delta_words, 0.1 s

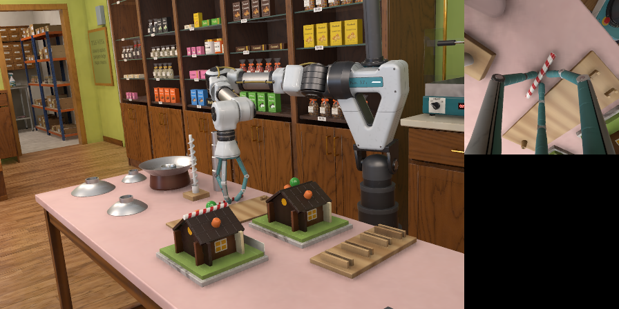R -42 490 1517, -1 100 0, 68 0 -73, 23, tips 0 -17 200, 16 9 199, -15 9 199. Base. Camera 502, -2 22 98, 100 8 0

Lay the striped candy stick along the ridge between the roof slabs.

R down 1 tipaway 0 close 8t500505500i497498500m504498500 B500500500
